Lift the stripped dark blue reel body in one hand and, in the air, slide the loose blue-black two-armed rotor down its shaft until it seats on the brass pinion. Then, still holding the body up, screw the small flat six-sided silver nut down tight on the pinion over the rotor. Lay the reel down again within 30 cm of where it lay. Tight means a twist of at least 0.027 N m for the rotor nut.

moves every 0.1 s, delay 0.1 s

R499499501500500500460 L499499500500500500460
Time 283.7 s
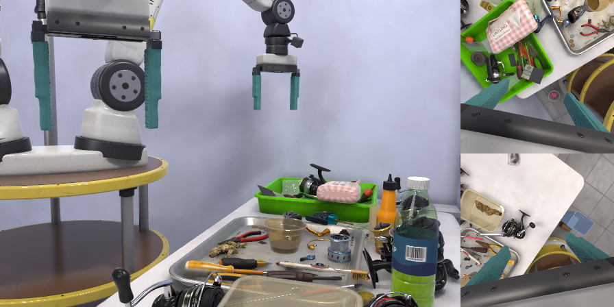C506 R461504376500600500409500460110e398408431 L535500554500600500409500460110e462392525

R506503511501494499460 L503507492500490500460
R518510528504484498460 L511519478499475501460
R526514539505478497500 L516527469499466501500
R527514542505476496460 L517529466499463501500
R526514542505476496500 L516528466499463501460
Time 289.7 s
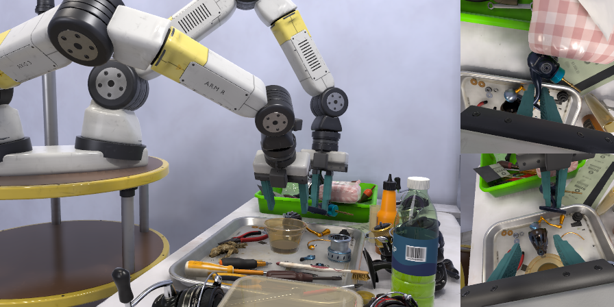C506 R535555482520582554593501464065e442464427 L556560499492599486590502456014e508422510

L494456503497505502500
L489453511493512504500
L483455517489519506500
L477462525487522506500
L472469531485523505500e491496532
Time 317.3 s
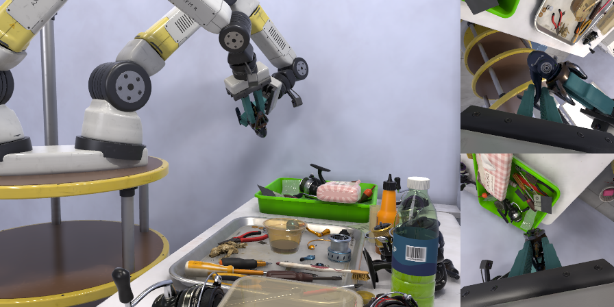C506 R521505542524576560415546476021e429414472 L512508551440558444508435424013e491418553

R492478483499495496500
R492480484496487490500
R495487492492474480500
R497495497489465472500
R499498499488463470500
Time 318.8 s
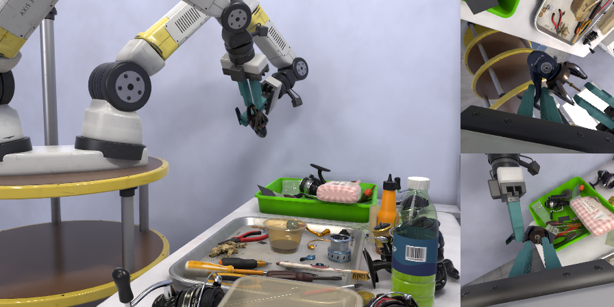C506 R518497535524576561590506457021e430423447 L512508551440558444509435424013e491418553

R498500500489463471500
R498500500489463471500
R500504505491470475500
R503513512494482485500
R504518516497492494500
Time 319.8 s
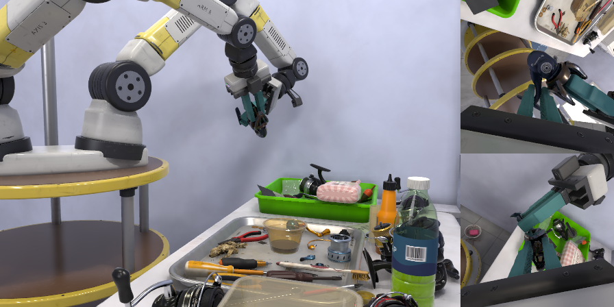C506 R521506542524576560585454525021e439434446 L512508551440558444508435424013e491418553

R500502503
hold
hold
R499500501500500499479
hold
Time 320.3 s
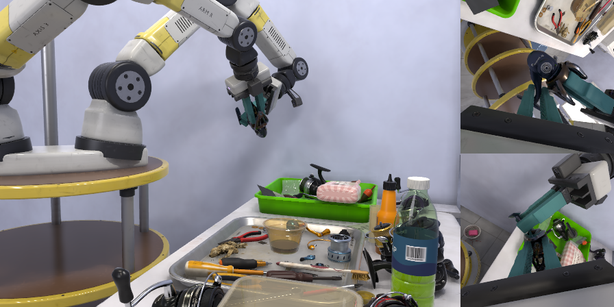C506 R521506543524576560585454524021e439435446 L512508551440558444509435424013e491418553

hold
hold
hold
hold
R498499501501503502500
R498499501505517513500
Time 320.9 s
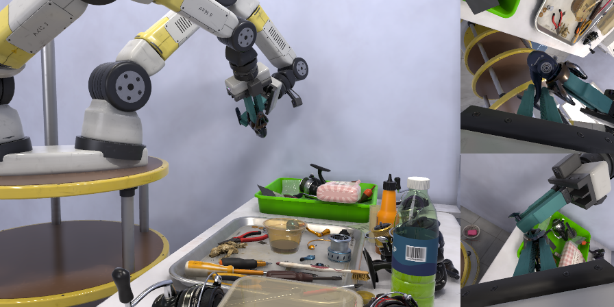C506 R521506543524576560586454522011e439434446 L512508551440558444509435424013e491418553

R498499501510531525500
R498499501512537530500
R498499501512539531500
R499499501512539531500
R499499501512539531500
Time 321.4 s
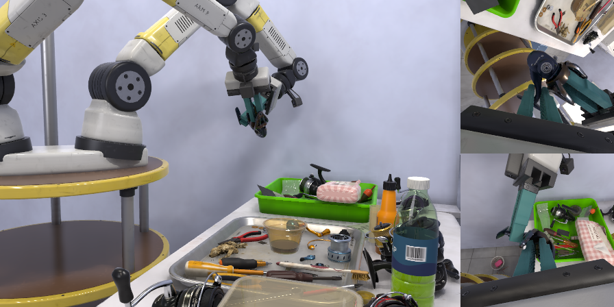C506 R521506543525576560592501461011e436427453 L512508551440558444508435424013e491418553

R498500501512538531500
R498500501512538531500
R498500500512539531500
R498499501512539531500
R498499501512539531500
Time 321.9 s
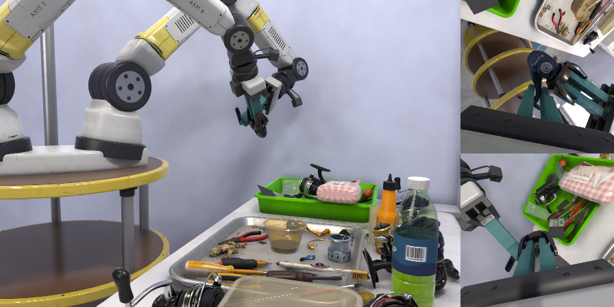C506 R521506543525576561516558421011e433421462 L512508551440557444508435424013e491418553

R499499501512539531500
R498500501512538531500
R498500500512538531500
R498499501512539531500
R499499501511536529500
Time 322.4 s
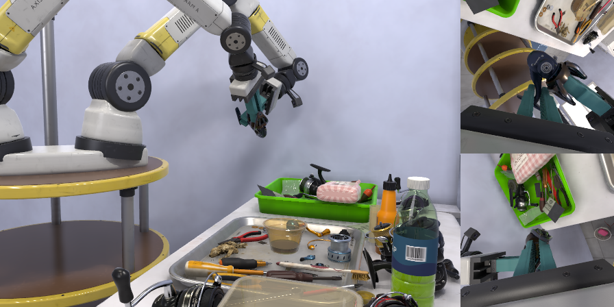C506 R521507543525576561437560451011e431416471 L512508551440557444509435424013e491418553

R499499501506522518500
R499499501502508506500
hold
R498499500500500500500
R498499501500500500510
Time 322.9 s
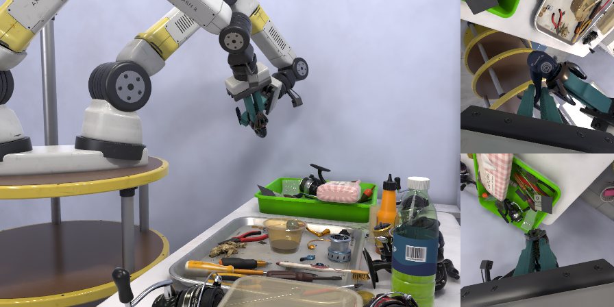C506 R521506543525576560415546476011e430415474 L512508551440557444508435424013e491418553

hold
hold
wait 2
R499500500
R499499499
R497494495
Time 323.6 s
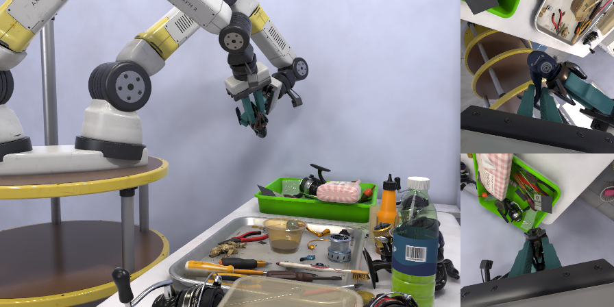C506 R521506543525576560415546476021e430415474 L512508551440558444509435424013e491418553

R495487490500499500500
R492480485499497498500
R491477483497492494500
R493483488494480484500
R497492494490469475500
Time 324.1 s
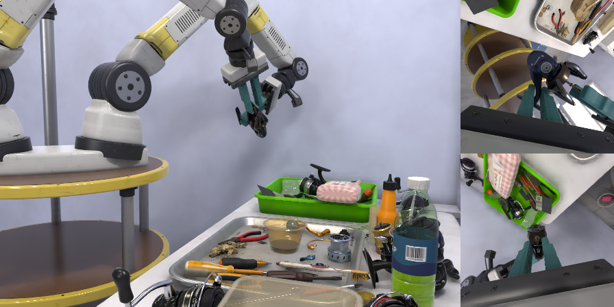C506 R518497535525576560431558455021e425411468 L512508551440558444509435424013e491418553

R498497498489464471500
R499498500488463470500
R499499500488462470500
R498499501488462471500
R498499500489463471500
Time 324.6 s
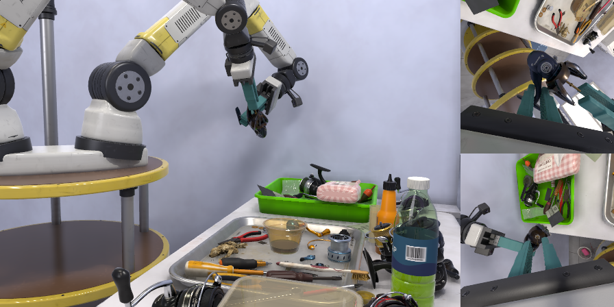C506 R518497535524576560506561421021e426414460 L512508551440558444509435424013e491418553

R498499501489463470500
R499500500488463470500
R499499501488463471500
R499499501489463471500
R498500500489463470500
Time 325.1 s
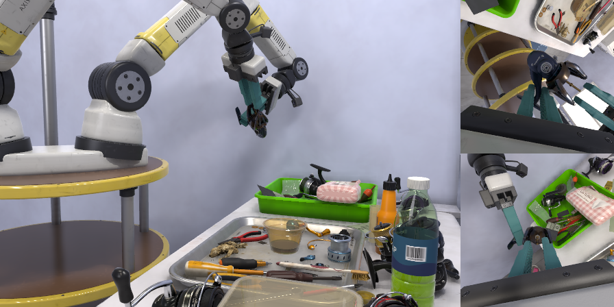C506 R518497535524576561586512450021e429420451 L512508551440558444509435424013e491418553

R498500500488463470500
R498499501488463470500
R499499501489463470500
R499501502489465472500
R502509508492476481500
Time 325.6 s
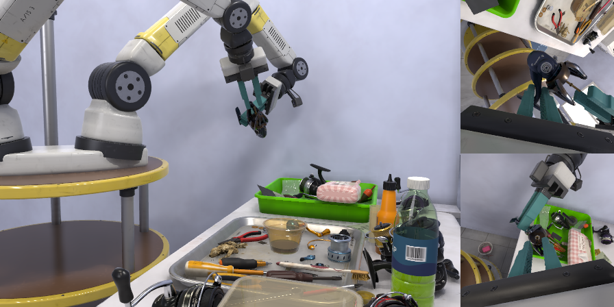C506 R518497535524576560591461512021e432427443 L512508551440558444509435424013e491418553

R504517515496488490500
R504518516499495496500
R502514512
R501509508
R500505505
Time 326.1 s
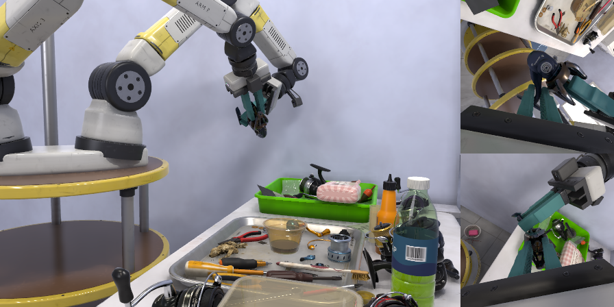C506 R521505542524576561585454524021e438433446 L512508551440558444508435424013e491418553

R500503503
R500503503
R500502503
hold
hold
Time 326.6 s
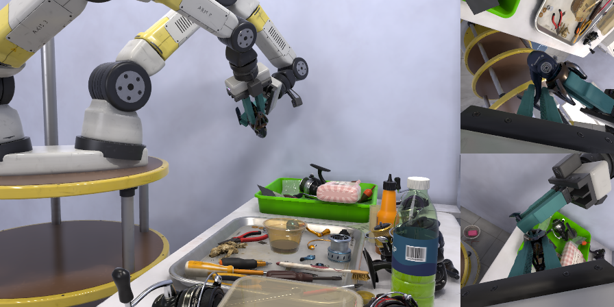C506 R521506543524576561585454524021e439433447 L512508551440558444509435424013e491418553

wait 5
R499499502500500500479
hold
L498499500
R498500501
hold
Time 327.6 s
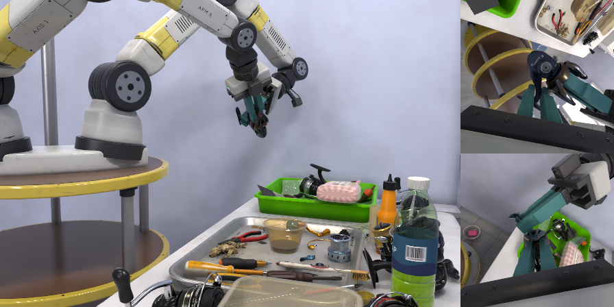C506 R521506543524576561585454524011e439433448 L512508551440558444509435424014e491418553

hold
R499500501503509507500
R499500501507525520500
R498499501511536528500
R498499501512539531500
R498500501512539532500
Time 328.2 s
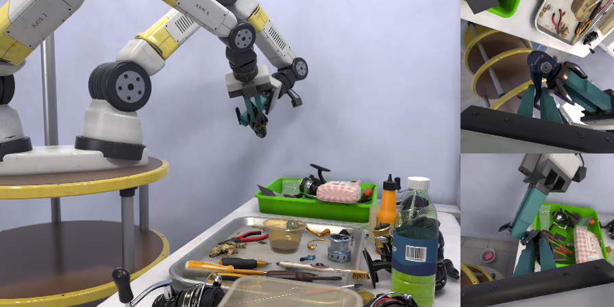C506 R521506543524576561596489475011e436428452 L512508551440558444509435424014e491417553

R499500501512539531500
R499500501512539531500
R498500501512540532500
R498499501512540532500
R498499501512539531500
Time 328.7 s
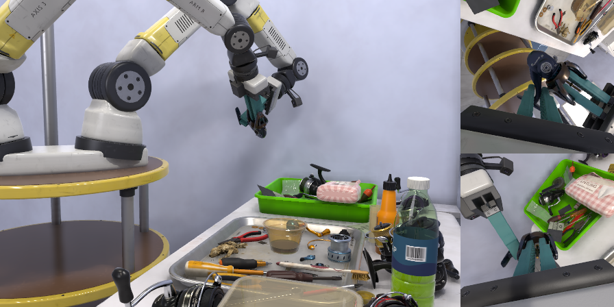C506 R521506543524576560542548423011e434421461 L512508551440558444508435424014e491417553

R498499501512539531500
R498500502512539531500
R499500502512539531500
R499499502513540531500
R499498502513540531500
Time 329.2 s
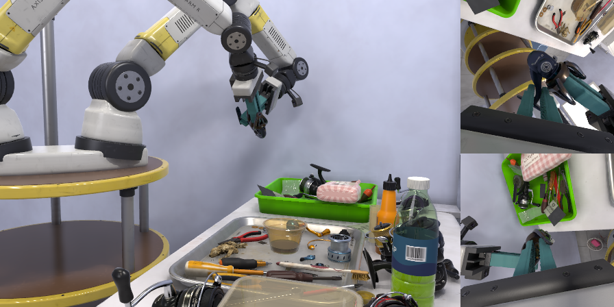C506 R521507542524576560442561446011e431417470 L512508552440558444508435424014e491418553

R499498502513540531500
R499498502510531524500
R499499502505515511500
hold
hold
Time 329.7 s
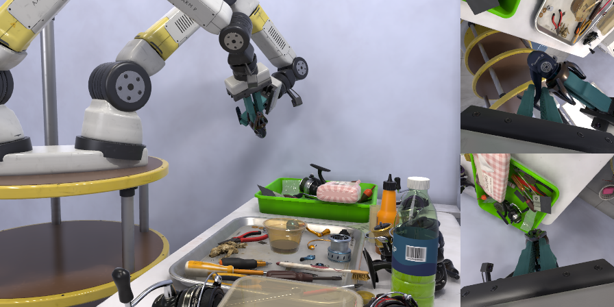C506 R521507542524576560413545479011e430415476 L512508552440558444508435424014e491417553

hold
R499498502500500499510
hold
hold
R499499502501499500500
hold
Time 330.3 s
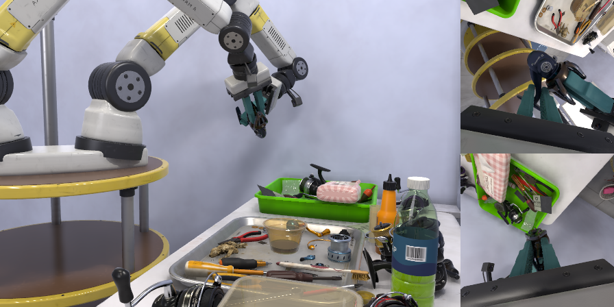C506 R521506543524576560413544479021e430415476 L512508551440558444509435424014e491417553

hold
R498499500500500499500
R497494496
R495487491
R493480485499497497500
